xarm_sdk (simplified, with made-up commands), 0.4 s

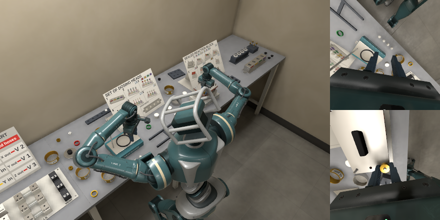R 455 -504 962, 0 0 -100, -98 -20 0, 24. L 304 179 1091, 0 -1 -100, -60 80 -1, 37. Base. Camera -445 514 2094, 57 -42 -71, -59 -81 0
right.set_servo_cartesian([455.0, -503.5, 961.9, -179.9, -0.1, -78.3])
right.set_gripper_position(187)
left.set_servo_cartesian([303.6, 179.2, 1091.1, -179.6, 0.0, -143.2])
left.set_gripper_position(288)
base.move(0.0, 0.0, 0.0)

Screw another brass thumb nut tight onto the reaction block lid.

right.set_servo_cartesian([455.0, -503.5, 963.4, -179.8, -0.2, -78.4])
right.set_gripper_position(303)
left.set_servo_cartesian([304.5, 180.5, 1092.6, -179.6, 0.0, -143.0])
base.move(-0.1, -0.2, 0.0)
